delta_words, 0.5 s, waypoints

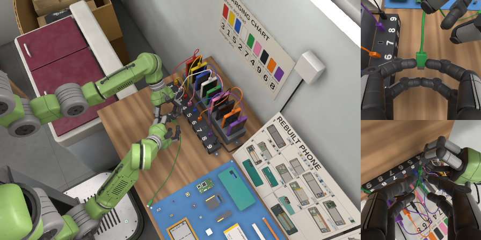R -51 1007 441, 34 62 71, -40 -58 71, 23, tips 18 -20 147, 18 20 147, -18 19 146, -18 -19 146. L -55 1081 497, 31 78 -54, -87 0 -49, 12, tips 18 14 131, 18 -14 130, -18 -6 130, -18 6 130. Base. Camera 1172, -1 91 42, 100 2 0

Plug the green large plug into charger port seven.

R right 14 down 29 away 30 tipaway 2 ccw 1 tipright 1 open 1t500500500i500500500m500500500r500500500 L right 0 close 12t500496498i500505498m500504498r500496498 B500500500
